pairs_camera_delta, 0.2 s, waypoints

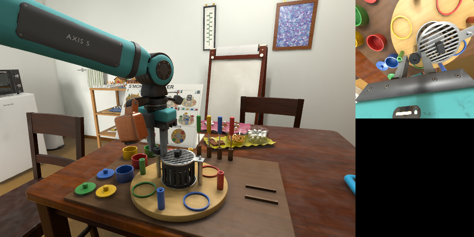R -58 88 575, 2 96 27, 83 13 -55, 33. Camera 359, -3 -96 -27

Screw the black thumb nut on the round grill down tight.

position x=+0 y=+0 z=+0 rotation rx=-0.2 ry=-6.3 rz=-1.7 grip=+6
